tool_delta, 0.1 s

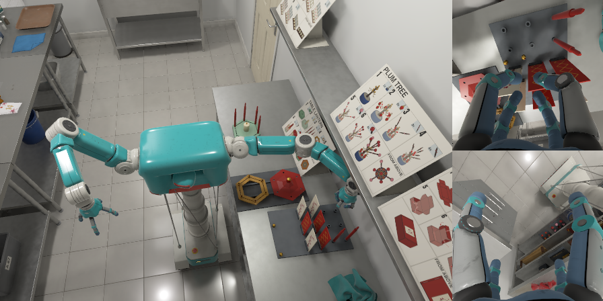R -540 1168 500, 0 100 0, 99 0 17, 126, tips 0 -73 123, 72 0 123, 0 72 123, -72 0 123. L 572 1311 633, 0 100 0, 64 0 -77, 26, tips 0 20 124, 19 0 123, 0 -20 123, -20 0 123. Base. Camera 2451, 0 81 59, 100 0 0

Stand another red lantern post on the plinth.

R502500499500500500500 L501498499500500500499i500500500m500500500r500500500 B537500500
